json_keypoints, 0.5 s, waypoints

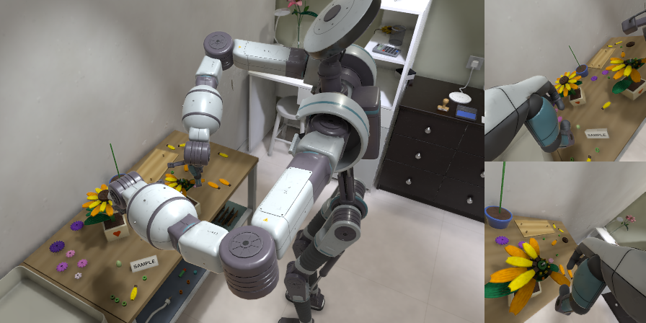R 502 103 216, -5 -5 -100, 44 -90 2, 24, tips 24 27 133, 25 89 135, 9 54 92. L 602 439 303, 0 0 -100, -87 49 0, 14, tips 24 -34 133, 26 -82 135, 9 -54 93. Base. Camera -27 1146 1271, 24 -73 -64, -95 -31 0
{"right": {"points": [508.6, 108.8, 335.7, 492.4, 122.8, 215.6, 511.8, 83.7, 216.4], "thumb": [23.8, 27.5, 133.5], "index": [24.9, 88.9, 135.0], "middle": [8.7, 54.3, 92.4]}, "left": {"points": [601.8, 438.9, 422.9, 586.9, 447.6, 302.9, 616.5, 430.9, 302.8], "thumb": [24.5, -33.9, 133.0], "index": [25.7, -82.4, 135.0], "middle": [8.8, -54.3, 93.0]}, "base": [0.0, 0.0, 0.000]}

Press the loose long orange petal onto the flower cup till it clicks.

{"right": {"points": [513.5, 118.3, 339.9, 494.1, 144.1, 220.7, 520.0, 91.9, 219.4], "thumb": [19.5, 17.9, 144.3], "index": [22.0, 98.2, 145.9], "middle": [8.7, 54.3, 92.5]}, "left": {"points": [601.8, 438.8, 422.8, 586.8, 447.5, 302.8, 616.5, 430.8, 302.7], "thumb": [24.5, -33.8, 133.0], "index": [25.6, -82.2, 134.9], "middle": [8.8, -54.3, 93.2]}}
